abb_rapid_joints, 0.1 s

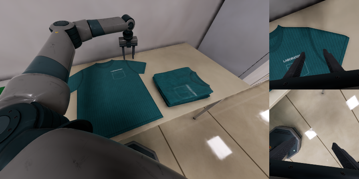R joints 10 105 0 129 -72 88 -143, 373 -473 211, 0 0 -100, 0 -100 0, 128. L joints 93 43 -95 76 86 -86 68, 733 372 102, 9 8 -99, 56 -83 -1, 63. Torso joints 600. Base. Head 25 52. Camera 122 31 558, 56 26 -79, 42 -91 0
T_ROB_R: MoveAbsJ [9.8,105.5,-0.2,129.0,-72.0,87.8,-142.7], vmax, fine, tool0;
T_ROB_R: g_MoveTo 128.0;
T_ROB_L: MoveAbsJ [93.3,43.0,-95.1,76.2,86.2,-85.6,67.7], vmax, fine, tool0;
T_ROB_L: g_MoveTo 63.0;
Set_torso [599.9];
Set_base [0.0,0.0,0.0];
Set_head [24.9,52.0];

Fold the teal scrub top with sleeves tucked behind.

T_ROB_R: MoveAbsJ [9.7,105.4,-0.2,129.1,-72.1,87.7,-142.6], vmax, fine, tool0;
T_ROB_L: MoveAbsJ [91.6,45.1,-95.6,72.0,84.4,-82.9,66.6], vmax, fine, tool0;
T_ROB_L: g_MoveTo 58.0;
Set_torso [600.8];
